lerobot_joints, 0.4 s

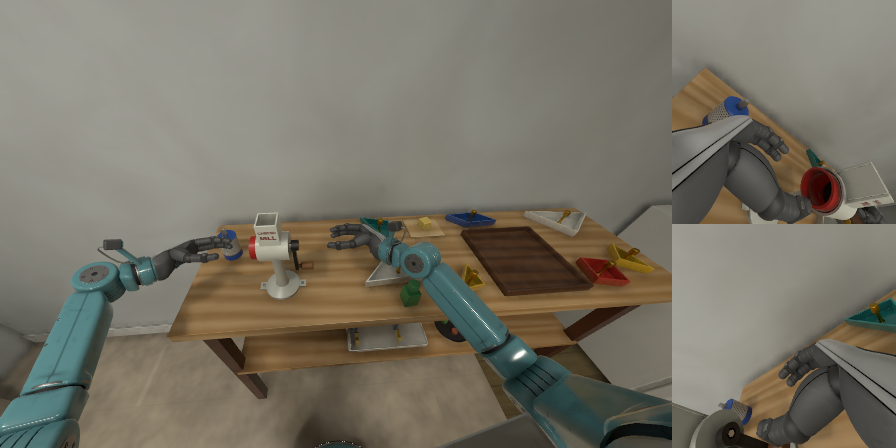R joints 15 25 -16 105 51 -38 76, 539 -118 166, 28 95 -15, 90 -31 -29, 58, tips 15 10 124, 21 83 125, 4 83 125. L joints 36 21 -5 65 94 -71 30, 565 167 170, -17 -99 0, -91 15 38, 62, tips 15 -9 124, 21 -85 126, 4 -85 125. Torso joints 378. Base. Head -14 41. Camera 127 -20 583, 73 -18 -66, -24 -97 0
{"right_j1.pos": 15.5, "right_j2.pos": 25.1, "right_j3.pos": -16.4, "right_j4.pos": 105.5, "right_j5.pos": 51.5, "right_j6.pos": -37.7, "right_j7.pos": 75.7, "right_grip.pos": 61, "right_thumb_x.pos": 14.9, "right_thumb_y.pos": 10.0, "right_thumb_z.pos": 124.1, "right_index_x.pos": 21.3, "right_index_y.pos": 83.1, "right_index_z.pos": 125.3, "right_middle_x.pos": 4.0, "right_middle_y.pos": 83.1, "right_middle_z.pos": 125.2, "left_j1.pos": 35.6, "left_j2.pos": 20.7, "left_j3.pos": -4.8, "left_j4.pos": 65.3, "left_j5.pos": 93.9, "left_j6.pos": -71.5, "left_j7.pos": 29.8, "left_grip.pos": 64, "left_thumb_x.pos": 14.8, "left_thumb_y.pos": -8.6, "left_thumb_z.pos": 124.0, "left_index_x.pos": 21.4, "left_index_y.pos": -85.4, "left_index_z.pos": 125.5, "left_middle_x.pos": 4.4, "left_middle_y.pos": -85.3, "left_middle_z.pos": 125.5, "t1.pos": 378.5, "forward.pos": 0.0, "left.pos": 0.0, "turn_left.pos": 0.0, "pan.pos": -14.0, "tilt.pos": 41.0}

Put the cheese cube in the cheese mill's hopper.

{"right_j1.pos": 17.0, "right_j2.pos": 29.4, "right_j3.pos": -9.0, "right_j4.pos": 106.5, "right_j5.pos": 34.8, "right_j6.pos": -53.8, "right_j7.pos": 88.3, "right_grip.pos": 60, "right_thumb_x.pos": 15.0, "right_thumb_y.pos": 9.5, "right_thumb_z.pos": 124.2, "right_index_x.pos": 21.3, "right_index_y.pos": 83.4, "right_index_z.pos": 125.3, "right_middle_x.pos": 4.3, "right_middle_y.pos": 83.2, "right_middle_z.pos": 124.9, "left_j1.pos": 37.8, "left_j2.pos": 22.2, "left_j3.pos": -3.7, "left_j4.pos": 60.3, "left_j5.pos": 95.5, "left_j6.pos": -74.2, "left_j7.pos": 26.7, "left_grip.pos": 64, "left_thumb_x.pos": 14.9, "left_thumb_y.pos": -8.5, "left_thumb_z.pos": 124.0, "left_index_x.pos": 21.3, "left_index_y.pos": -85.6, "left_index_z.pos": 125.5, "left_middle_x.pos": 4.4, "left_middle_y.pos": -84.9, "left_middle_z.pos": 125.5, "t1.pos": 378.8, "forward.pos": 0.1, "left.pos": -0.2, "turn_left.pos": 0.0, "pan.pos": -14.0, "tilt.pos": 41.0}
